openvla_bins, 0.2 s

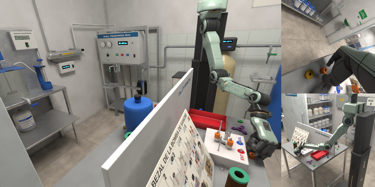R 540 283 663, -32 88 36, 2 38 -92, 20, tips 19 29 149, 20 83 150, 8 52 89, -13 49 80. Base. Camera 576, -5 -92 -38

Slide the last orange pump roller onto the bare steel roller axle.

128 134 131 128 128 128 44 128 128 128 128 128 128 128 128 128 128 128 128 128 128 128
